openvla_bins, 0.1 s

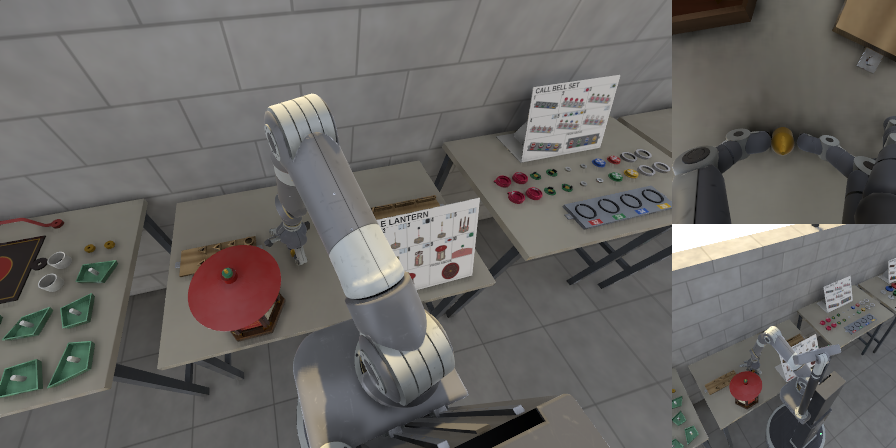R -163 111 1044, -10 62 78, -54 -69 48, 31, tips 0 -28 158, 30 124 157, 0 26 160, -30 125 157. Base. Camera 1681, 0 -58 -81

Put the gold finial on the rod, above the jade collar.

128 128 128 128 128 128 37 128 122 127 128 128 128 128 132 126 128 127 128 128 128 128
